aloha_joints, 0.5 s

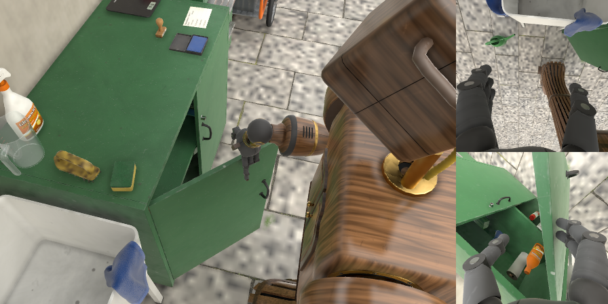R joints -23 24 128 0 -90 -118, 368 -383 882, 28 -32 -91, -59 69 -42, 80, tips 0 -49 145, 23 48 147, 0 49 146, -23 102 129. L joints -10 141 121 133 -57 112, 434 370 1234, 0 0 -100, 0 -100 0, 126, tips 0 76 145, 23 -74 147, 0 -74 147, -23 -74 147. Torso joints 853. Camera 256 346 1910, 12 -56 -82, -97 -24 2
[-0.174, 2.460, 2.105, 2.316, -1.003, 1.958, 1.00, 0.000, 0.076, 0.145, 0.023, -0.074, 0.147, 0.000, -0.074, 0.147, -0.023, -0.074, 0.147, -0.401, 0.421, 2.227, 0.004, -1.573, -2.062, 0.64, 0.000, -0.049, 0.145, 0.023, 0.048, 0.147, 0.000, 0.049, 0.146, -0.023, 0.102, 0.129, 0.853]

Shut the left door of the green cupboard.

[-0.174, 2.460, 2.104, 2.316, -1.003, 1.957, 1.00, 0.000, 0.076, 0.145, 0.023, -0.074, 0.147, 0.000, -0.074, 0.147, -0.023, -0.074, 0.147, -0.364, 0.431, 2.123, -0.160, -1.309, -2.161, 0.63, 0.000, -0.050, 0.145, 0.023, 0.048, 0.147, 0.000, 0.048, 0.146, -0.023, 0.102, 0.129, 0.853]
